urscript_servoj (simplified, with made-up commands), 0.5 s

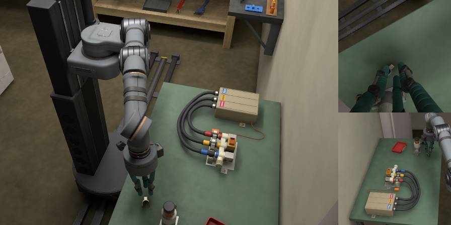R joints -2 73 68 41 -20 79 -111, 400 -494 54, 7 -5 -100, -27 96 -7, 24. Torso joints 798. Camera 599 -1027 1035, -16 66 -73, 97 24 2
servoj([-0.0310, 1.2752, 1.1841, 0.7198, -0.3424, 1.3831, -1.9311])
rq_move(207)
set_torso([0.798])

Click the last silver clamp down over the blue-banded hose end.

servoj([-0.0931, 1.3184, 1.2057, 0.7282, -0.3677, 1.3004, -1.9162])
